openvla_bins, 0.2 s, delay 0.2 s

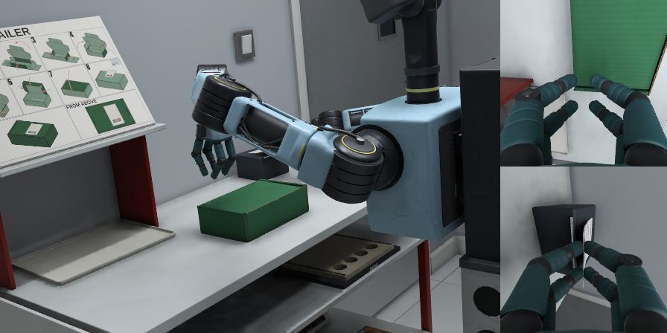R 90 -60 2039, -59 24 77, -35 -94 2, 0, tips 18 -6 131, 19 7 132, -19 6 131, -19 -7 131. L -84 8 1643, 1 94 33, 76 21 -62, 14, tips 19 15 131, 19 -15 131, -19 -15 131, -19 15 131. Base. Camera 1412, -11 -96 -25

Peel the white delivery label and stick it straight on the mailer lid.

131 110 118 128 128 128 0 128 128 128 128 128 128 128 128 128 128 128 128 128 128 128 128 128 128 31 128 128 128 128 128 128 128 128 128 128 128 128 128 128 128
